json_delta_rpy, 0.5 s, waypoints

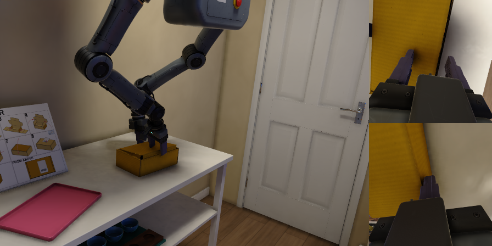R 352 -57 71, -18 0 -98, 98 1 -18, 0. L 202 -20 102, 18 -38 -91, -98 -1 -20, 63. Base. Camera -756 1009 610, 60 -75 -26, -76 -64 9

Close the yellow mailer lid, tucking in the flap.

{"right": {"position": {"x": 0.4, "y": -0.2, "z": 0.6}, "rotation": {"roll": 0.0, "pitch": 0.0, "yaw": -0.5}}, "left": {"position": {"x": -1.3, "y": 1.5, "z": -10.0}, "rotation": {"roll": 0.3, "pitch": 9.2, "yaw": -0.3}}, "base": {"forward": -0.1, "left": 0.2, "turn_left": 0.0}}
